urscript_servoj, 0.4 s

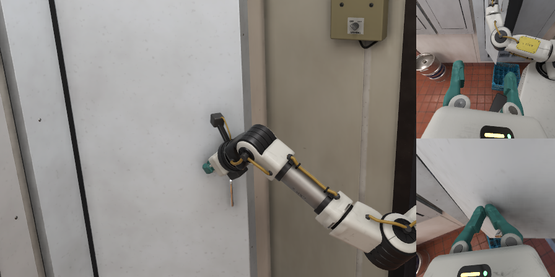R joints -12 95 -127 80 -99 -71 5, 496 -523 1450, 5 -85 -52, -95 -20 24, 0. L joints 95 95 143 144 137 -58 -18, 286 92 1486, 43 -80 -42, -90 -35 -26, 72. Torso joints 926. Camera 1084 464 1962, -48 -80 -36, -84 53 -6
servoj([-0.2175, 1.6512, -2.2225, 1.3941, -1.7319, -1.2361, 0.0858]) # right
rq_move(255) # right
servoj([1.6648, 1.6615, 2.5024, 2.5215, 2.3829, -1.0056, -0.3129]) # left
rq_move(0) # left
set_torso([0.926])

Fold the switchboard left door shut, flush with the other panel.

servoj([-0.0962, 1.6343, -2.1646, 1.3808, -1.6576, -1.1525, 0.0459]) # right
servoj([1.6653, 1.6618, 2.5012, 2.5239, 2.3817, -1.0041, -0.3123]) # left
